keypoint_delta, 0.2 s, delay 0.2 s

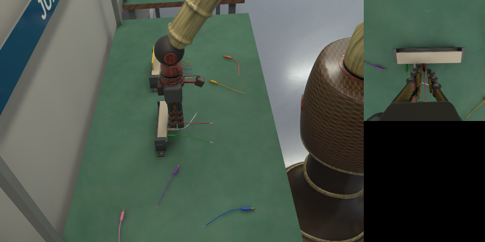R -71 820 773, 0 100 0, -1 0 100, 15. Base. Camera 879, -5 73 68, 100 7 0

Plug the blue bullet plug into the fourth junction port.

R501494499500501501500501501 B500500500
